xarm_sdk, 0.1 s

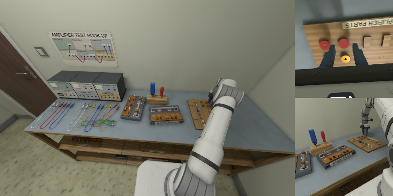R 680 -366 58, -1 0 -100, -100 0 1, 38. Base. Camera 6 157 717, 73 6 -68, 9 -100 0
arm.set_servo_cartesian([680.5, -365.9, 58.5, 179.4, 0.0, -90.1])
arm.set_gripper_position(296)
base.move(0.0, 0.0, 0.0)

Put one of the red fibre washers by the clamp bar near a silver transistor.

arm.set_servo_cartesian([679.6, -366.0, 49.2, 179.9, 0.0, -90.1])
